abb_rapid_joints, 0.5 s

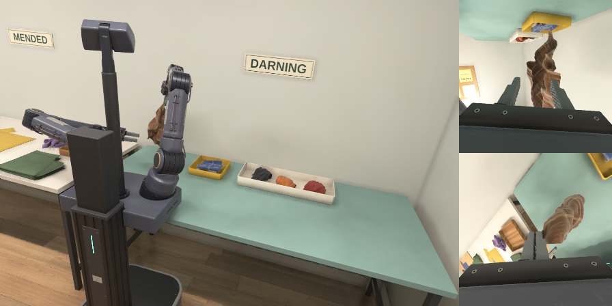R joints -45 29 -19 71 6 64 60, 515 49 435, 28 41 -87, -49 -71 -50, 2. L joints 85 58 69 116 16 42 59, 421 193 228, 36 -92 -13, 93 35 10, 55. Torso joints 558. Base. Camera -981 -722 861, 89 22 -40, 27 -96 8
T_ROB_R: MoveAbsJ [-45.3,29.1,-19.0,71.4,6.2,63.9,59.6], vmax, fine, tool0;
T_ROB_R: g_MoveTo 1.9;
T_ROB_L: MoveAbsJ [85.2,58.3,68.9,115.9,16.3,42.2,59.1], vmax, fine, tool0;
T_ROB_L: g_MoveTo 54.6;
Set_torso [558.5];
Set_base [0.0,0.0,0.0];

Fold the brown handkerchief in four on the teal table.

T_ROB_R: g_MoveTo 3.4;
T_ROB_L: MoveAbsJ [85.1,58.5,68.5,115.8,19.3,44.0,62.4], vmax, fine, tool0;
Set_base [0.0,0.1,0.0];
